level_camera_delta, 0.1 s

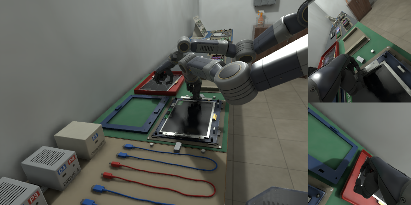R 16 390 1044, 0 100 0, -94 0 33, 11, tips 17 29 106, 17 65 108, 6 44 74, -10 40 66, -21 39 60. L 166 428 911, -4 100 1, -35 0 -94, 4, tips 18 -32 107, 19 -59 108, 6 -43 69, -10 -41 61, -22 -40 55. Base. Camera 444, -4 42 90, 100 10 0

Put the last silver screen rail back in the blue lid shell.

R500500500500500500501t500501499i500500500m500500500r500500500l500500500 L500504499500497500496t500497498i500505497m500500501r500500500l500500500 B500500500
